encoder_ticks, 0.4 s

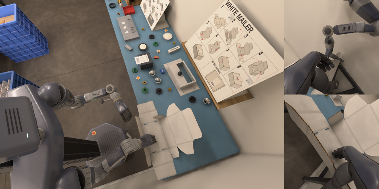R joints 9 3 -22 119 -10 -87 -2, 422 -167 817, -1 -19 -98, 99 15 -4, 96, tips 15 -12 123, 20 105 124, 3 102 125, -13 107 122, -28 104 102. L joints 94 18 -98 105 94 -77 -75, 351 34 871, 8 -66 -74, -9 74 -67, 36, tips 15 -21 124, 21 -72 125, 4 -73 125, -12 -73 121, -28 -75 109. Torso joints 534. Base. Camera 399 -208 1824, 13 36 -93, 92 -40 -2
2156,2084,1796,3396,1937,1057,2024,96,15,-12,123,20,105,124,3,102,125,-13,107,122,-28,104,102,3113,2257,933,3242,3119,1167,1191,36,15,-21,124,21,-72,125,4,-73,125,-12,-73,121,-28,-75,109,534,0,0,2048

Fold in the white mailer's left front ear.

2217,2100,1848,3368,2100,1055,1786,96,15,-12,123,21,107,123,6,111,125,-13,107,122,-28,104,102,2886,2313,1066,3128,3114,1143,1135,37,15,-21,124,21,-73,125,4,-73,125,-12,-73,121,-28,-74,109,533,0,0,2048
